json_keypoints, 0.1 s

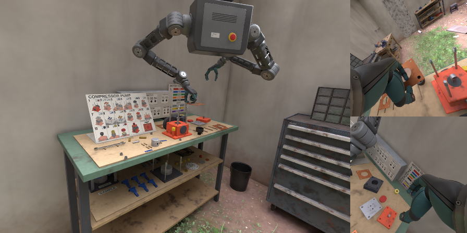R 364 -157 404, -1 0 -100, 65 76 0, 60, tips 15 9 124, 21 84 126, 4 85 125, -12 85 122. L 144 83 219, -4 -1 -100, 77 63 -4, 8, tips 18 -30 107, 18 -63 108, 6 -43 70, -10 -41 61. Base. Camera -1058 456 425, 95 -21 -24, -20 -98 6
{"right": {"points": [365.3, -158.0, 523.8, 338.7, -188.0, 403.9, 390.3, -127.0, 403.8], "thumb": [14.9, 9.5, 124.5], "index": [21.0, 84.2, 125.6], "middle": [4.1, 84.5, 125.3], "ring": [-12.4, 85.3, 121.7]}, "left": {"points": [149.2, 83.9, 338.4, 154.9, 91.5, 218.0, 133.1, 73.6, 219.1], "thumb": [17.5, -29.8, 106.5], "index": [17.7, -62.8, 108.2], "middle": [6.5, -43.3, 69.7], "ring": [-10.3, -40.7, 61.4]}, "base": [0.0, 0.0, 0.000]}

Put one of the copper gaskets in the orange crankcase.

{"right": {"points": [365.6, -157.8, 523.9, 338.9, -187.8, 404.0, 390.6, -126.8, 403.9], "thumb": [15.1, 9.2, 124.5], "middle": [4.1, 84.6, 125.3], "ring": [-12.4, 85.1, 121.7]}, "left": {"points": [139.7, 112.5, 360.1, 143.4, 118.7, 239.6, 123.4, 103.5, 240.9], "thumb": [17.7, -30.8, 105.3], "index": [18.2, -58.0, 105.8], "middle": [6.5, -43.2, 69.7], "ring": [-10.3, -40.7, 61.5]}}
